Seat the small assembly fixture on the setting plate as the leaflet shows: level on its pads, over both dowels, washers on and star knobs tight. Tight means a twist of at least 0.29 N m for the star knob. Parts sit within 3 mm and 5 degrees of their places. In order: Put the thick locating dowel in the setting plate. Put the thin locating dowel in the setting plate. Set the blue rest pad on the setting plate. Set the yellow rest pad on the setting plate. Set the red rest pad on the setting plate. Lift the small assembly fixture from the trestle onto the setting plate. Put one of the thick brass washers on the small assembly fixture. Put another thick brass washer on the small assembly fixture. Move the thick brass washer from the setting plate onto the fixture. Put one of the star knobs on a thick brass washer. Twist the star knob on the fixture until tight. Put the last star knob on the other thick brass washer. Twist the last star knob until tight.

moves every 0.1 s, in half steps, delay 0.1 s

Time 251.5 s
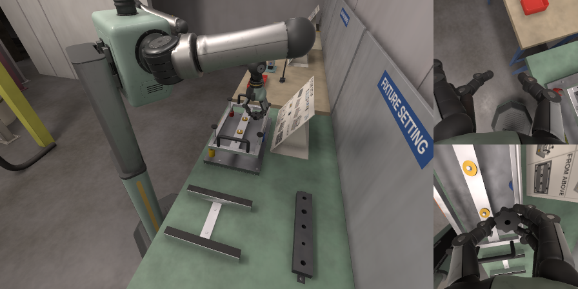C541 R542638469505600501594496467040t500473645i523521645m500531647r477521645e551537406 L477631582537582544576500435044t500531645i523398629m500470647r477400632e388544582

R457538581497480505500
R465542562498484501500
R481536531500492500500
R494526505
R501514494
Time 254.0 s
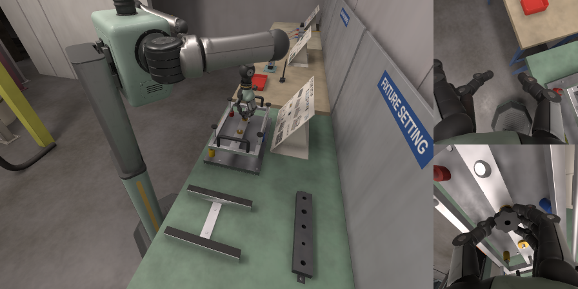C541 R536654493500600497563498423040t500474645i523521645m500531647r477521645e547550430 L477631582537582543576499435044t500531645i523398629m500470647r477400632e388544582

R501506502500618500500e498508501 Le503500500
R501506502502616499500
R500504500502616499500e502512496
R499504498503616500500e504510492
R498506497502620499500
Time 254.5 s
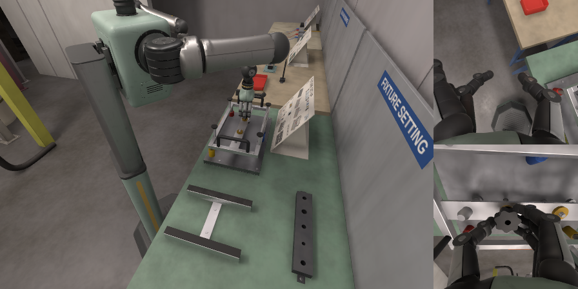C541 R537654493497600499450498414040t500474645i523521645m500531647r477521645e548552428 L477631581537582544576499435044t500531645i523398629m500470647r477400632e388544582

R498506494502620499500
R498506494503616500500e504514489
R498506494503618500500e503504495
R496506495502620499500
R496504495502618499500
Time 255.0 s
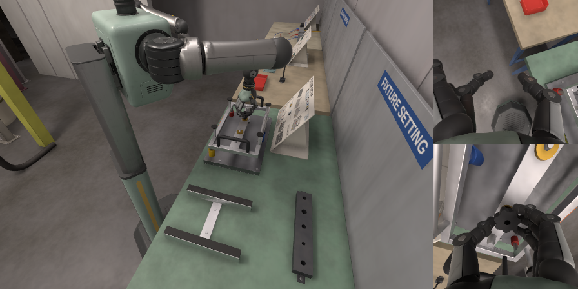C541 R538654493498600502400498508040t500473645i523520645m500531647r477520645e549556424 L477631581537582543576499435044t500531645i523398629m500470647r477400632e388545582

R496506495500616500500e499522493
R496506495500614500500e498506501
R495506497502614499500
R495506497502612499500e498508504
R495506497502612499500e497498510
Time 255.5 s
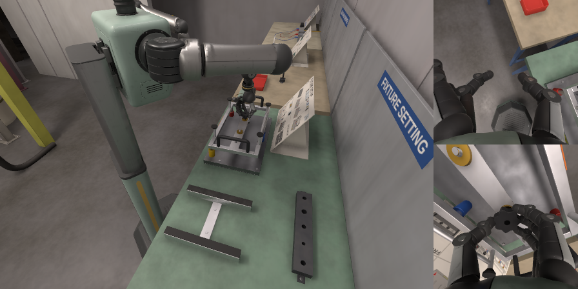C541 R537654492501600503451498587040t500473645i523520645m500530647r477520645e549559422 L477631581537582544576499435044t500531645i523398629m500470647r477400632e388544582

R495506497502612499500e497494512
R495504497502612499500e497494512
R493504498500612500500e495494517
R494506499500612500500e496502511
R494502499502584499500
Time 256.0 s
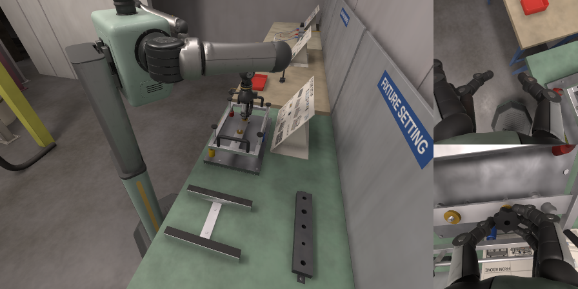C541 R537654492503600501552498586040t500473645i523520645m500530647r477520645e548557425 L477631582537582544576500435044t500531645i523398629m500470647r477400632e388544582

R496498498502538499500e497498510
R498496497
R498494497e499482506
R498492497e499484508
hold
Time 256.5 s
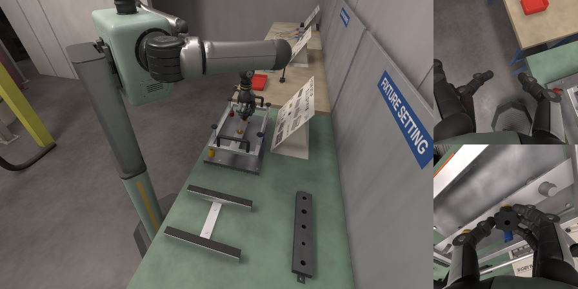C541 R536654492503600500573498569040t500473645i523520645m500531647r477521645e548554426 L477631582537582543576500435044t500531645i523398629m500470647r477400632e388544582

hold
Rt500517494i500495498
R498496501t500508498i500498499m500490498r500498499
R500500503t500499500i500499500m500499500r500501500
Ri500501500m500501500
hold
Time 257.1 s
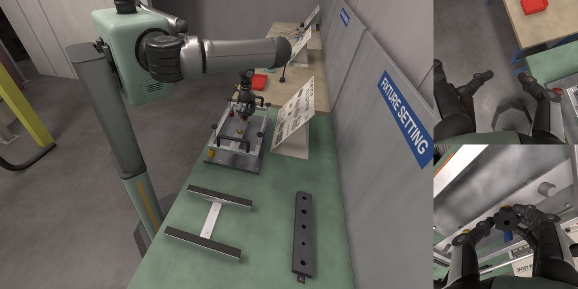C541 R536654492503600501573497569043t500471645i523521645m500532647r477522645e548554426 L477631581537582544576499435044t500531645i523398629m500470647r477400632e388544582

Rt500501500i500502500m500501500r500501500
R499500498500492500500t500499500i500503500m500502500r500502500
R500500497500452500500t500496500i500507501m500505500r500507501
R502500496498410501500t500492499i500511501m500507500r500513501
R502498496498392501500t500492499i500510501m500505500r500510501e501476504
